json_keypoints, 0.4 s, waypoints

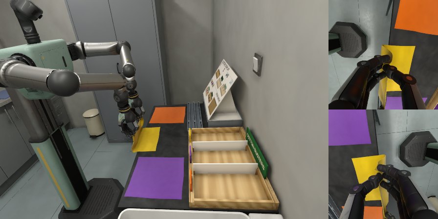R 504 -100 107, 3 0 -100, -100 1 -3, 0, tips 0 -9 144, 23 -4 143, 0 5 147, -23 -3 145. L 501 88 103, 4 1 -100, 100 0 4, 0, tips 0 7 144, 23 6 144, 0 -7 149, -23 3 145. Base. Camera 848 -936 682, -15 88 -45, 99 11 -11
{"right": {"points": [500.2, -99.9, 227.0, 514.0, -99.7, 107.4, 494.0, -99.6, 106.7], "thumb": [0.0, -8.8, 144.0], "index": [23.0, -4.3, 143.2], "middle": [0.0, 5.5, 147.2], "ring": [-23.0, -2.9, 145.3]}, "left": {"points": [496.6, 87.5, 222.4, 511.3, 88.4, 102.9, 491.3, 88.4, 102.1], "thumb": [0.0, 6.6, 143.9], "index": [23.0, 6.0, 143.6], "middle": [0.0, -7.1, 148.9], "ring": [-23.0, 3.2, 144.8]}, "base": [0.0, 0.0, 0.000]}

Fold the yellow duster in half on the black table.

{"right": {"points": [581.6, -100.3, 177.7, 581.0, -99.8, 57.3, 561.0, -99.7, 59.1], "thumb": [0.0, 0.6, 139.4], "index": [23.0, -3.3, 143.9], "middle": [0.0, -4.1, 143.4], "ring": [-23.0, -4.8, 143.3]}, "left": {"points": [576.0, 88.9, 177.9, 576.1, 90.0, 57.4, 556.2, 90.0, 59.1], "thumb": [0.0, -4.7, 138.4], "index": [23.0, 5.8, 143.5], "middle": [0.0, 6.0, 143.5], "ring": [-23.0, 5.8, 143.4]}, "base": [0.5, 0.0, 0.000]}
